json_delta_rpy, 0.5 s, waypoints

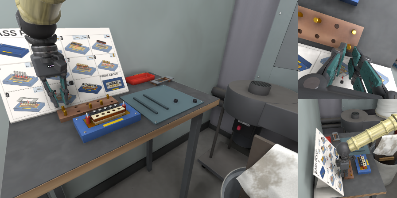R 974 -246 47, 0 -1 -100, 25 97 -1, 17. Camera 455 -71 274, 55 -71 -44, -79 -62 1

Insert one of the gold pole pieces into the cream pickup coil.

{"arm": {"position": {"x": 0.1, "y": 0.0, "z": -10.5}, "rotation": {"roll": 0.0, "pitch": -0.1, "yaw": 0.0}}}
